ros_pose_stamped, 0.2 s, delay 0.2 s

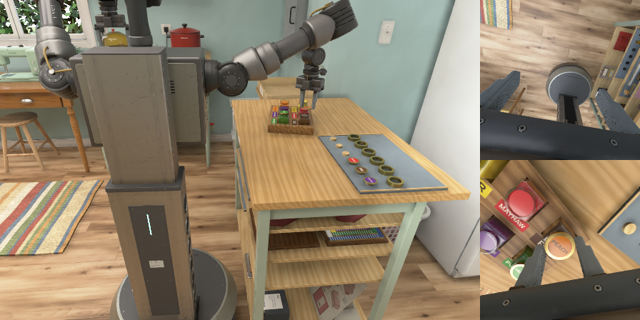R 350 -602 958, -1 0 -100, -63 -78 1, 43. L 536 236 1181, 0 0 -100, 0 -100 0, 110. Base. Camera -893 -234 1390, 87 -5 -49, -6 -100 1
right_pose: {position: {x: 0.3504, y: -0.6024, z: 0.9580}, orientation: {x: 0.943, y: -0.333, z: -0.004, w: 0.004}}
right_gripper: {position: 0.0429}
left_pose: {position: {x: 0.5356, y: 0.2356, z: 1.1814}, orientation: {x: -1.000, y: 0.000, z: 0.000, w: 0.000}}
left_gripper: {position: 0.1100}
base: {forward: 0.0000, left: 0.0000, turn_left: 0.000}

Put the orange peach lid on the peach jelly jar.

right_pose: {position: {x: 0.4566, y: -0.5640, z: 0.9560}, orientation: {x: 0.936, y: -0.352, z: 0.000, w: 0.002}}
right_gripper: {position: 0.0407}
left_pose: {position: {x: 0.5355, y: 0.2355, z: 1.1812}, orientation: {x: -1.000, y: 0.000, z: 0.000, w: 0.000}}
